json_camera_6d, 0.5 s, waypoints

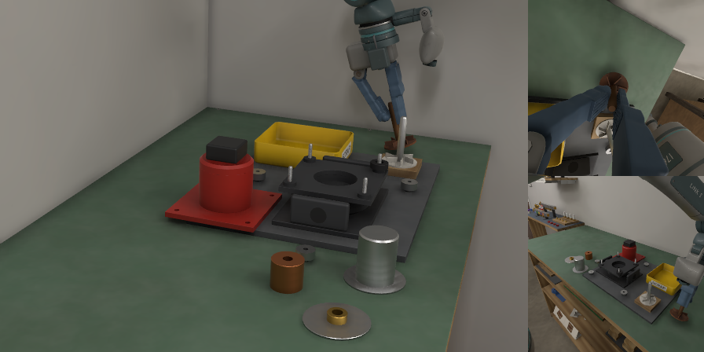R 243 -109 1465, 26 93 25, 91 -15 -38, 10. Camera 488, 4 -93 -36
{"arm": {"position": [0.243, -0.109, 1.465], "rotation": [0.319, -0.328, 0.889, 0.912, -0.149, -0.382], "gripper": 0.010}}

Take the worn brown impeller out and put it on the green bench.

{"arm": {"position": [0.243, -0.100, 1.469], "rotation": [0.332, -0.326, 0.885, 0.910, -0.136, -0.391], "gripper": 0.000}}
